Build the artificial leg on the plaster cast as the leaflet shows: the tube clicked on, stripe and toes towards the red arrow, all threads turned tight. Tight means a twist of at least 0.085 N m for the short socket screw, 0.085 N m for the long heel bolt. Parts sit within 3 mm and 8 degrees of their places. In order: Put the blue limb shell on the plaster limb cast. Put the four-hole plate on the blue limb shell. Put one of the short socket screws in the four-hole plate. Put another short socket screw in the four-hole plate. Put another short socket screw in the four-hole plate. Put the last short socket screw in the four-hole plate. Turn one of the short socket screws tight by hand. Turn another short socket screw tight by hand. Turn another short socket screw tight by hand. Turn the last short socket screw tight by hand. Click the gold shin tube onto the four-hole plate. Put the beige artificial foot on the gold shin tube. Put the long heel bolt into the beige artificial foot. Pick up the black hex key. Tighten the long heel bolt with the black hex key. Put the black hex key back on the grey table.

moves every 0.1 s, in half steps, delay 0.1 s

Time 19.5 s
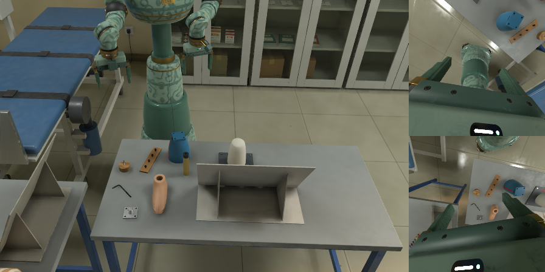C538 R409693580500600500593500536110e404642651 L493697617500600501407500463110e509641687

hold
L501498497500502500500
L504490488497508499500
L508474473493518500500e526492482
L513458455488530501500e547486470
L519442443484542501500e562478460
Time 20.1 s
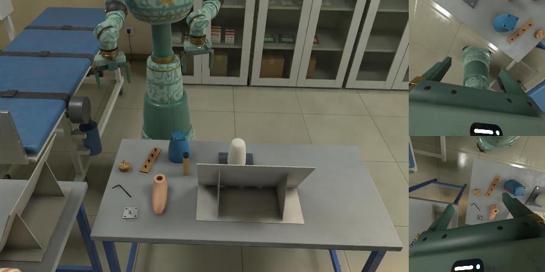C538 R409693579500600500593500536110e404642650 L494693613500600498404499472110e511640685

L523428438482552498500e576468451
L528416438482560495500e587454443
L532408444486568493500e597438439
L541404457490574490500e603422442
L550404473494574487500e606408450
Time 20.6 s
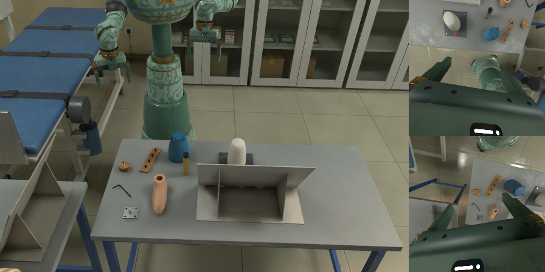C538 R409693579500600500593500536110e404642650 L501673598498599483403502524110e531631672

L556408491500572486500e603396459
L563412508507568486500e596388471
L568416522511562488500e589386485
L570422532514556488500e579388499
L569428540516548492500e569392509
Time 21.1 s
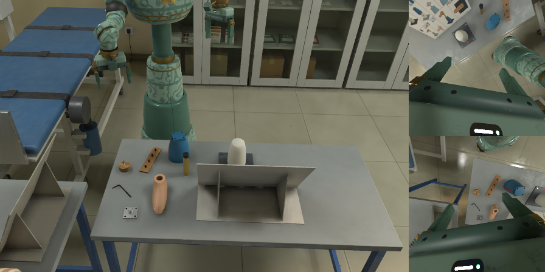C538 R409693579500600500593500536110e404642650 L517650598501599486435511575110e557604664

L561436543517538496500e557400517
L552446544516530499500e545420523
L541454540513522501500e534436525
L530464533510516500500e523452520
L519476524508510502500e516462513
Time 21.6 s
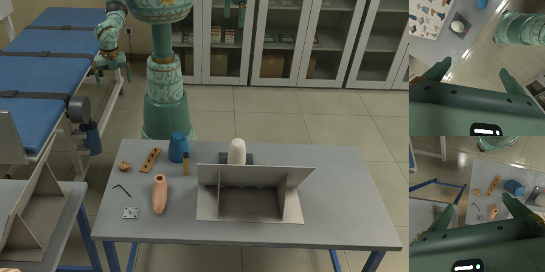C538 R409693579500600500593500536110e404642650 L531636609501600497460503592110e571581668

L509488513
hold
L500498500500500500500
hold
hold
hold
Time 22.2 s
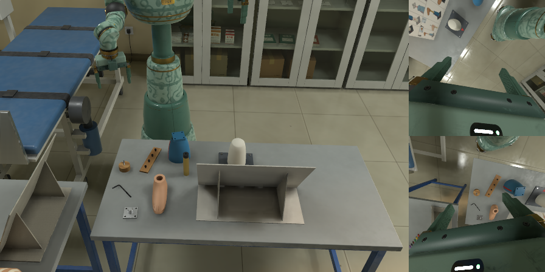C538 R409693579500600500593500536110e404643650 L532633611500600500463500593110e573576670

R496496498499498503500
R489492491498494508500
R483488482496488515500
R475482474493484522500
R468474466492480527500e492494481
R459464458490476536500e491492477
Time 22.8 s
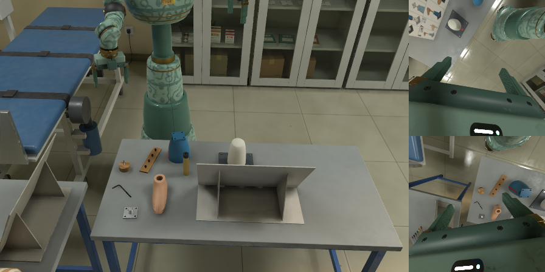C538 R406690576490599497590510543110e402642648 L532634611500600500463500593110e573576670

R453452449489472544500
R449440443488470549500
R446422435488468557500
R446406431488466564500
R446386428487466574500e472486456
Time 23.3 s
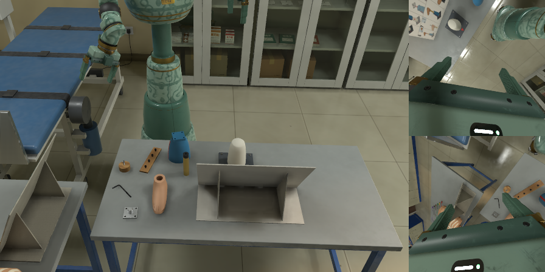C538 R394677562455587480564547561110e398640640 L532634611500600500463500593110e573576670

R452364429486468582500e467482452
R459344433485472588500e465478452
R474326440484476593500e465476449
R492312452484482601500e462472448
R513302472481490607500e461468449
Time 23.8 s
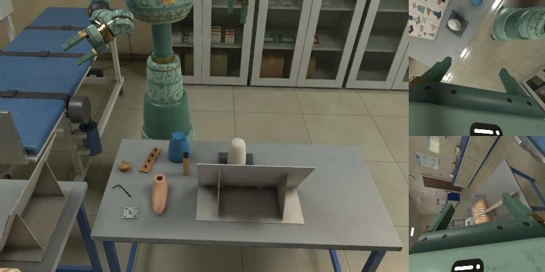C538 R383640544417533454497578562110e390635628 L532634611500600500463500593110e573576670

R536300492476498611500e457464452
R560306517473506613500e455462451
R581322541468514613500e451458453
R600348565460520612500e449454457
R615384584453526609500e447450461
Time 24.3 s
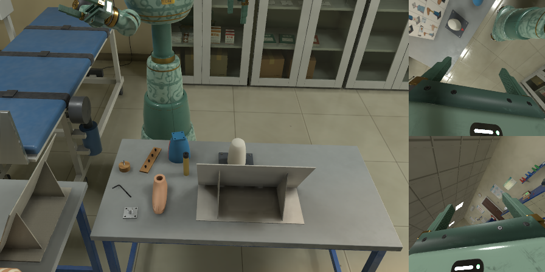C538 R395591544430442457429550549110e380626616 L532634611500600500463500593110e573576670

R622426601445530605500e448448466
R621466614437532599500e447444468
R611504620426530591500e451440470
R597538621420526581500e456440472
R580560617412520570500e465438470
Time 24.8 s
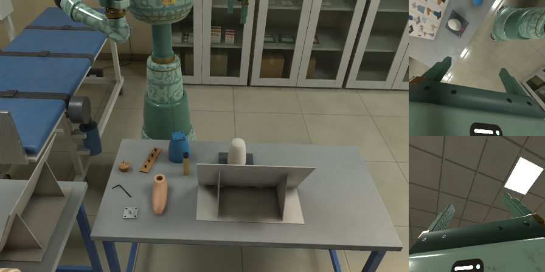C538 R425575571503401511418504557110e367613607 L532634611500600500463500593110e573576670

R564574609404512558500e478434467
R549580593399504547500e489434466
R537580572396498539500e498432465
R525578548393494531500e505430465
R513576520392488525500e512424465
